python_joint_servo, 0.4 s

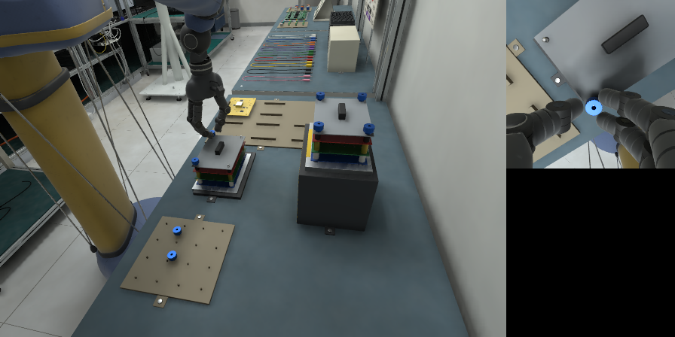R joints 76 54 -107 129 -72 -24 -51, 486 -268 108, -1 0 -100, -83 -55 0, 16, tips 0 -20 177, 15 18 178, -15 18 178. Torso joints 894. Base. Camera 570 -1029 538, 3 78 -62, 99 -10 -7
arm.servo_j([1.324, 0.940, -1.871, 2.250, -1.262, -0.422, -0.889])
arm.gripper.move(0.016)
arm.move_thumb(0.000, -0.020, 0.177)
arm.move_index(0.015, 0.018, 0.178)
arm.move_middle(-0.015, 0.018, 0.178)
torso.move(0.894)
base.move(0.000, 0.000, 0.000)

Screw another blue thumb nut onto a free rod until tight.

arm.servo_j([1.347, 0.932, -1.904, 2.257, -1.245, -0.430, -1.656])
arm.move_thumb(0.000, -0.019, 0.177)
